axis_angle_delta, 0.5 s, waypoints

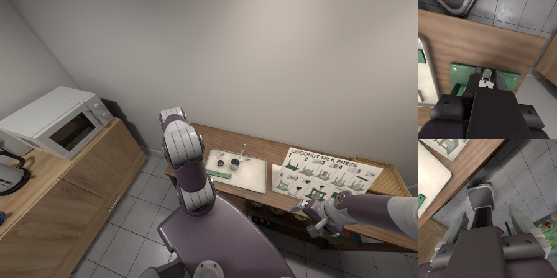R 321 -138 264, 0 0 -100, 0 -100 0, 94. L 178 494 43, 0 1 -100, -50 86 1, 32. Base. Head 47 52. Camera -8 57 876, 42 45 -79, 73 -68 0

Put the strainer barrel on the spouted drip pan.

right position: 0.0 -0.1 0.0; rotation: -0.33 -0.94 -0.05 0.3
left position: 2.1 -3.2 5.6; rotation: 0.02 -0.01 -1.00 7.2; gripper: 4.5
base: 0.0 0.0 0.0
